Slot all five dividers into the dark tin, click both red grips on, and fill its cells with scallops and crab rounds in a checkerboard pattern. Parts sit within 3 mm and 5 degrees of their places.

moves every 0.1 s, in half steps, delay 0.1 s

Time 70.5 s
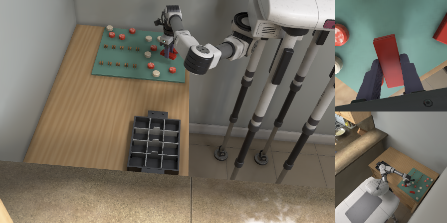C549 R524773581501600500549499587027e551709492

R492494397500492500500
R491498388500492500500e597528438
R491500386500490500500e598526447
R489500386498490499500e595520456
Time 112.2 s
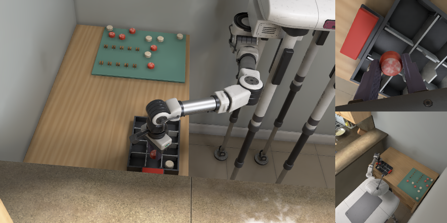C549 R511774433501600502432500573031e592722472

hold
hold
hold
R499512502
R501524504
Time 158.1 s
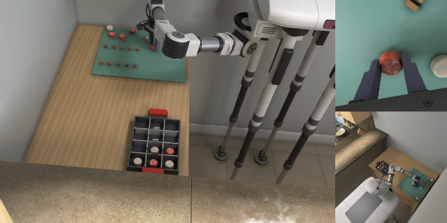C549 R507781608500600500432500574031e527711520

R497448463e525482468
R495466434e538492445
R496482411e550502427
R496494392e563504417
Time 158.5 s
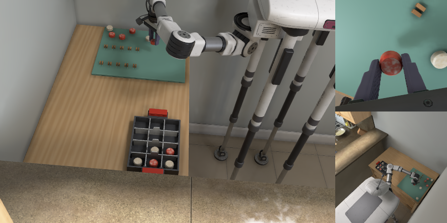C549 R506772601500600500433500574031e531709514

R493498387e570508417
R492500382e575512421
R492500382e577514428
R494500383e579514434
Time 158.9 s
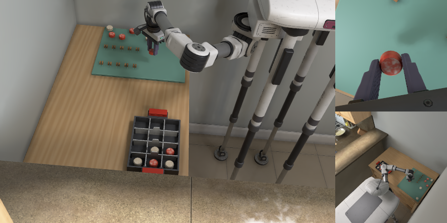C549 R505771578501600500432500574031e545710497

R494500385e579512441
R492498382e579512447
R492498382e577512455
R492500382e573514462
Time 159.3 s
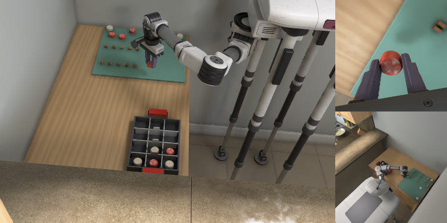C549 R503771555501600500433500574031e561713484

R492500382497500501500e569516467
R492500382e565512472
R492500382
R491500382
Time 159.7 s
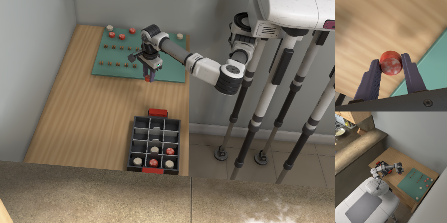C549 R502771531501600500433500574031e575716477

R492498382
R492498382
R492498382
R491500380
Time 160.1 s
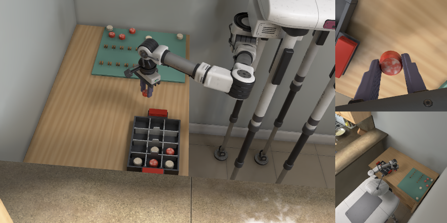C549 R501771507501600500433500574031e585718474

R491498380
R492498382
R492498382
R493500381
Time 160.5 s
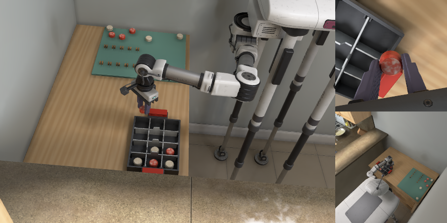C549 R499770483501600501432500574031e589719473

R492500382
R493502389497498501500
R493506401
R494514425
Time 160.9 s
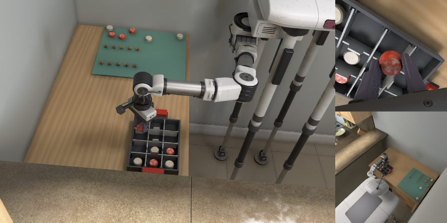C549 R498771460501600501432500573031e587720474

R495520450
R497518476
R499512491
R501506498
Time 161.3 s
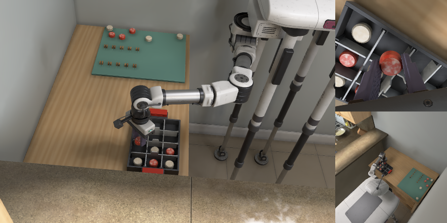C549 R497774449501600501432500573031e584722474

hold
hold
hold
R501510503
R503522505
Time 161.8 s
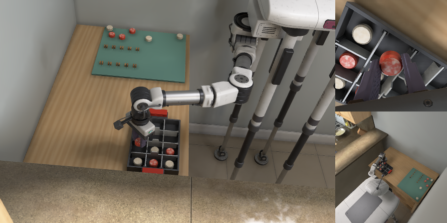C549 R497775448501600501432500573031e584722474

R501538504
R499542502
R500542500e499526497
R500534500e499526497
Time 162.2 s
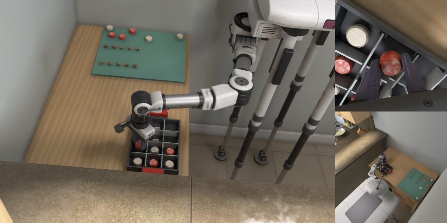C549 R497781449501600500432500573031e584725473

R500526500
R500516500
R502512501
R500506500500500500504
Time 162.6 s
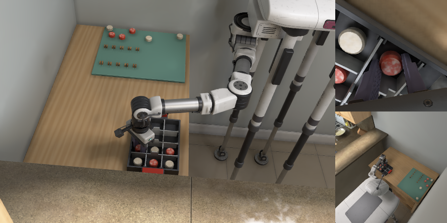C549 R497787449501600500432500573031e585729473

hold
hold
hold
hold
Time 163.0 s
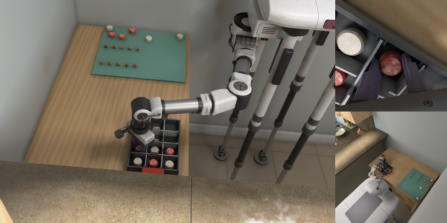C549 R497788449501600500432500573035e585730473

hold
R500490500
R500478500
R500458500
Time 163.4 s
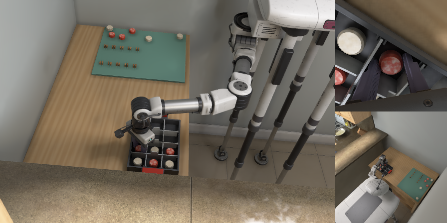C549 R497787449501600500432500573035e585730473

R499444502
R499436510
R499438523
R502454549
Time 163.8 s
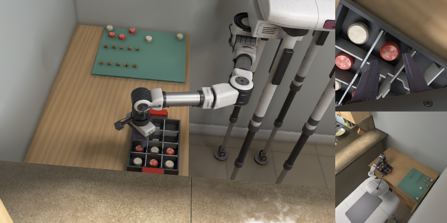C549 R497776450501600500432500573035e585724474

R502470574500500500507
R502488601
R500498613
R500504621
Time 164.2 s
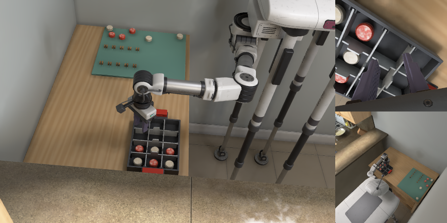C549 R498770466500600500432501573035e587720474

R502504622503502499500
R502502622
R502502622
R502504622
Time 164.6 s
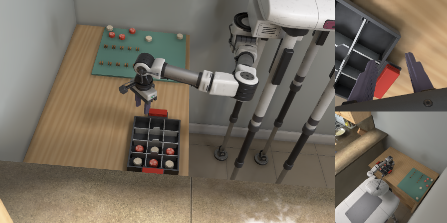C549 R498770493501600500432501574042e586718474

R502504622e469500507
R501504620
R501502620
R503502620
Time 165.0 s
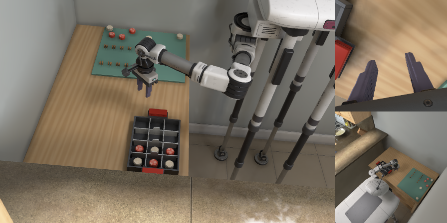C549 R498771517501600499432501574042e579717476

R502502622
R503504620
R501502620
R501502620
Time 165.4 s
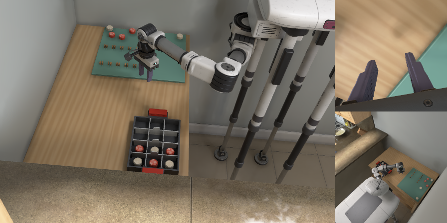C549 R498772539501600499432501574042e569715480

R503502620e424494543
R503504620e422498549
R501502620
R501502620
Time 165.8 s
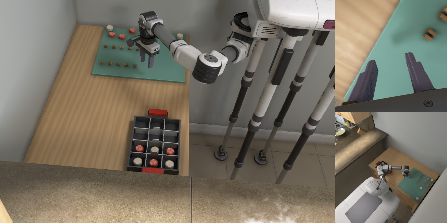C549 R499772563500600499432501574042e554714489

R501502620
R501502620
R501502620
R501502620
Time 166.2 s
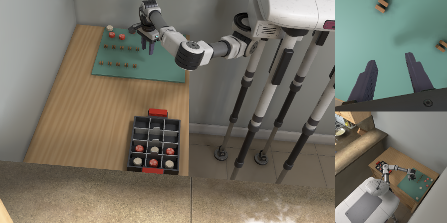C549 R499772590500600499433501574042e535711508

R501502618e439502590
R501502618
R500504615
R500512602
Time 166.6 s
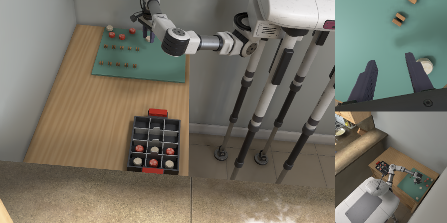C549 R499773611500600499432501574042e526711522

R499522584
R500530554
R501534530
R501526511
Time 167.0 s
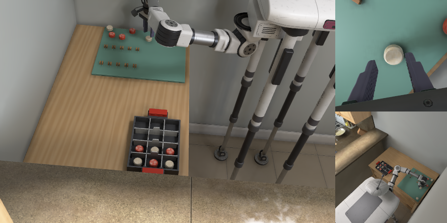C549 R499778626500600499432501574042e519712538

R499516502
hold
hold
R500500500
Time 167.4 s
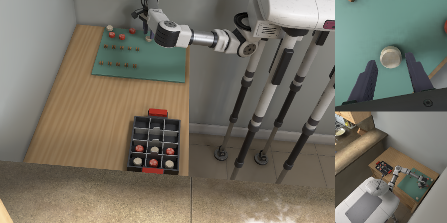C549 R499781627500600499433501574042e519714539

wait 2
R500502500
R501506498
R503510499
R502510501
R500510500
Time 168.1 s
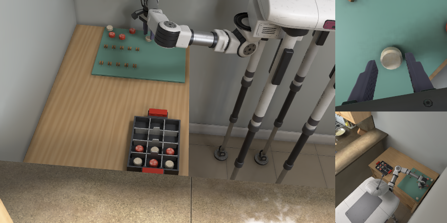C549 R500782627500600499433501574042e519715539

R498510499
R500510500
R500510500
R500510500
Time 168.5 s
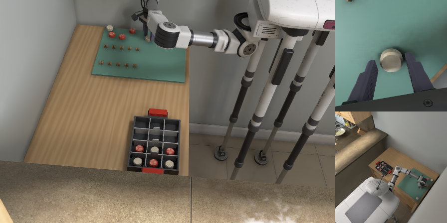C549 R500784627500600499432501574042e518716539

R500510500
R500508500
hold
hold
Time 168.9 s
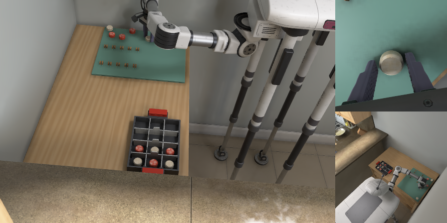C549 R500786627500600499432501574042e518716539

R500500500500500500497
R500500500500500500496
hold
hold
R500498500500500500497
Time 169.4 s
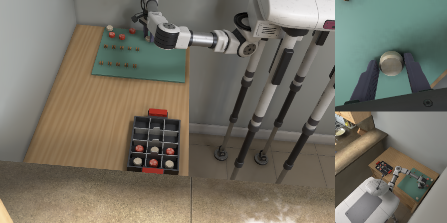C549 R500786627500600499433501574038e518717539

hold
R500500500500500500497
hold
hold
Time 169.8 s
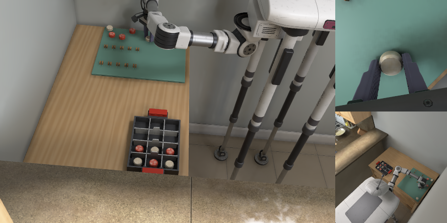C549 R500786627500600499433501574032e518716539

R500500500500500500497
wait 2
R500492500
R500482500
R500464500
R501450496
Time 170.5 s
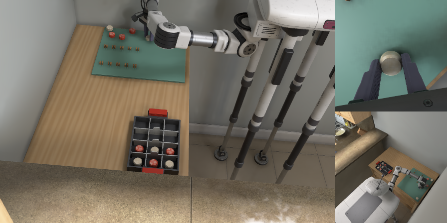C549 R500784627500600499433501574031e518716539

R503444482
R505448464
R511466437e523488438
R516480415
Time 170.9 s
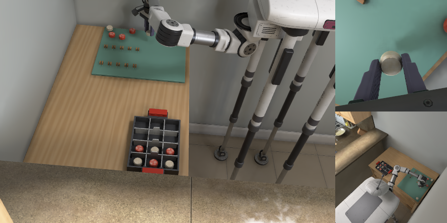C549 R500774624500600499432501574031e521710535

R519492399
R519498391501500498500
R520500387
R521500385
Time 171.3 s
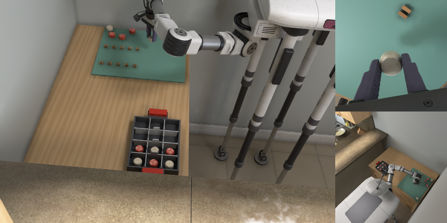C549 R503771605500600500433500574031e529709517

R520500387e573512407
R520500387
R520500387
R520500387
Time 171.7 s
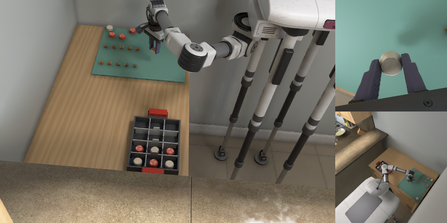C549 R507771581500600500433500574031e544711498

R520500387
R518500388
R518500388e599520443
R519500386e599524451
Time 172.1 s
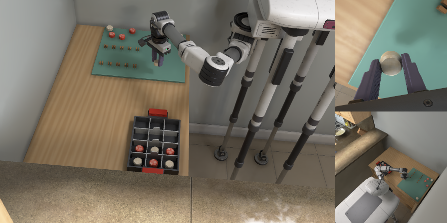C549 R511771558500600500433500574031e563713484

R519498386
R519498386
R518500388
R519500386
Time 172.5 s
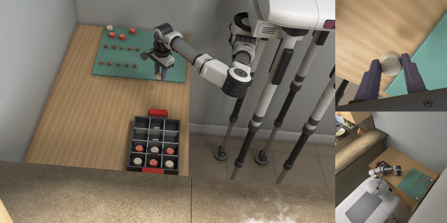C549 R515771535501600500433500574031e583717475

R519500386
R519498386500498500500
R519498386
R519500386e559518497
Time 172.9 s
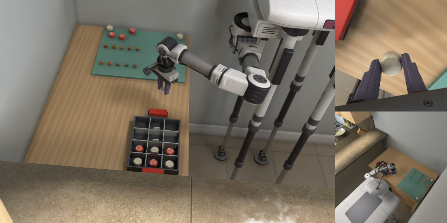C549 R519771513501600501432500574031e600720472

R519500386
R519500386
R519498384
R519500386
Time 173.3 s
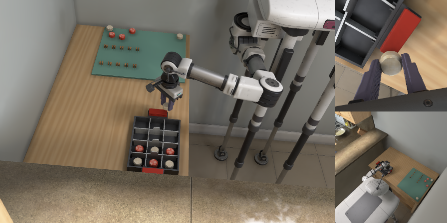C549 R523771490501600501432500573031e611723472

R518502395
R516508407
R511516430
R506520454
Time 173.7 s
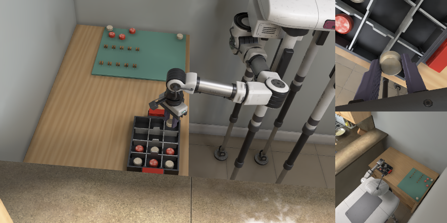C549 R527771468501600502432500573031e616724472

R503518478
R500512492
hold
hold
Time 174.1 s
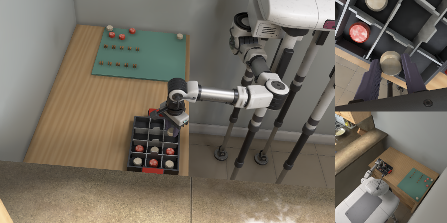C549 R528775462501600502432500573031e617726472

hold
R501510498
R503522499
R503534499
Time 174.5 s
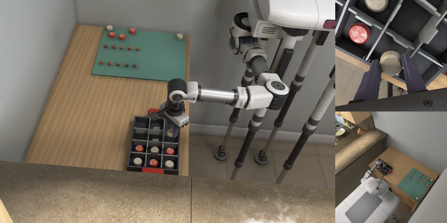C549 R528776462501600501432500573031e617726472

R501538498
R500538500
R500534500
R500524500
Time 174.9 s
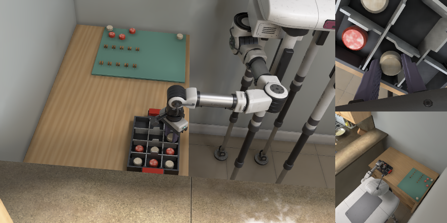C549 R528784462501600501432500573031e617730472

R500516500
R500510500
R500506500500500500504
hold
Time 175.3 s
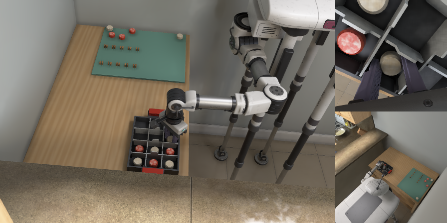C549 R528787462502600501432500573031e617732472

hold
hold
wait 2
R500490500
R500478500
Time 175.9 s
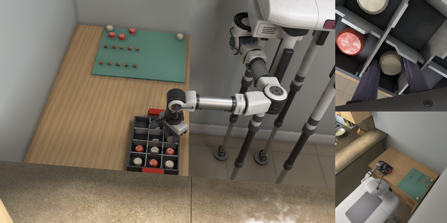C549 R528787462502600501432500573035e617732472

R500460500e502488501
R499446502
R497438510
R491440522
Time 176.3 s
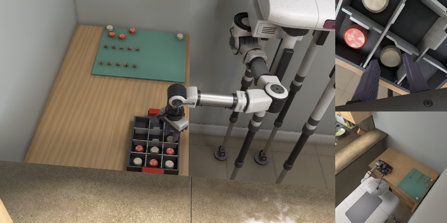C549 R528780462501600501432500573035e617729472

R481456547
R471474573500502500507
R465490594
R460498607500500500500
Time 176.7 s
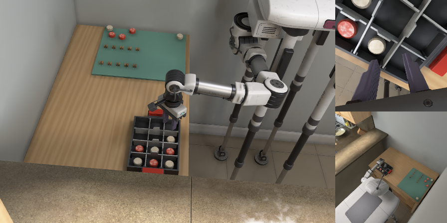C549 R524770470501600501432500574035e614724472

R459502613
R457502612
R457504610
R459504611
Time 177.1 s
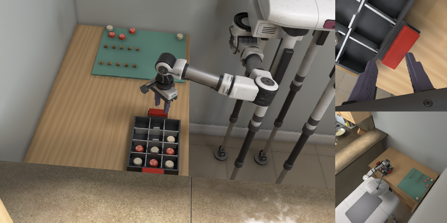C549 R515770495501600500432501573042e600721472

R459504613e422498507
R457502612e417496512
R457502610e411496518
R457502610
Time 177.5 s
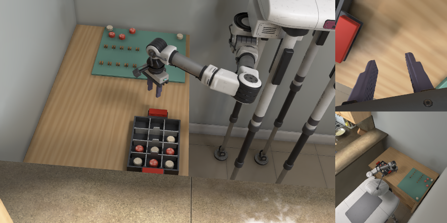C549 R508771515501600500432501573042e588720473

R459502611
R457502610
R457502610
R457502610
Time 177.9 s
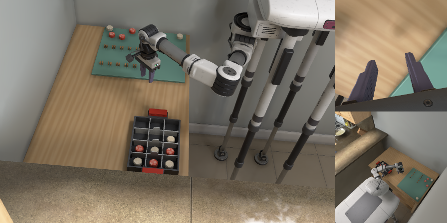C549 R499771537501600500432501573042e569718480

R457502610
R457502610
R457502612
R457502610499500502500e416502574
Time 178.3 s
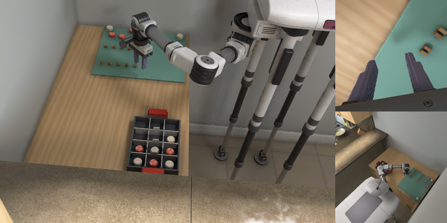C549 R491772559501600500432501574042e550716491

R455502610
R455502610
R455502612
R457502610
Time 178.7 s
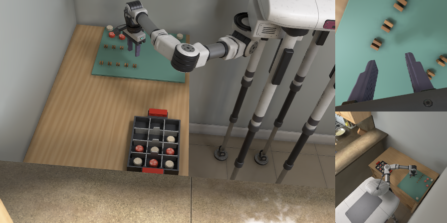C549 R481772585501600499432501574042e530716513

R457502610
R457502610
R455502612
R456502608501502503500
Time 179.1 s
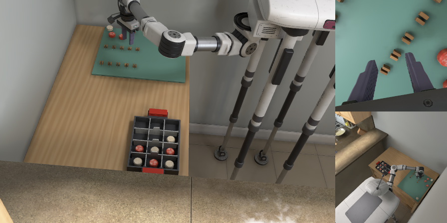C549 R473773607501600499432502574042e520717534

R463510593
R471522575
R479532548499500502500
R488534526
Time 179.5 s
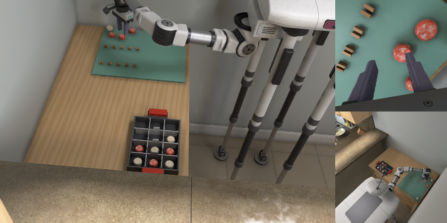C549 R467775624501600499433501574042e516718548

R495526509
R497516501
hold
hold
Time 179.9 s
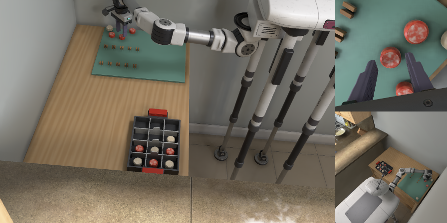C549 R465780627500600499433501574042e515721552

hold
R500500500
R502504501
R504508499
R504512499
